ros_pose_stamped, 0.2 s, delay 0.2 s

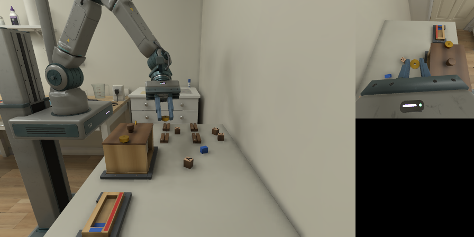R 523 -273 149, 14 -70 -70, -98 -19 0, 25. Base. Camera 564 -781 316, -1 95 -32, 100 1 1
pose: {position: {x: 0.5227, y: -0.2729, z: 0.1490}, orientation: {x: 0.712, y: -0.588, z: 0.298, w: 0.244}}
gripper: {position: 0.0248}
base: {forward: 0.0000, left: 0.0000, turn_left: 0.000}

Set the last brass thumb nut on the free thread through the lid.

pose: {position: {x: 0.4444, y: -0.2135, z: 0.1581}, orientation: {x: 0.669, y: -0.637, z: 0.277, w: 0.265}}
gripper: {position: 0.0000}
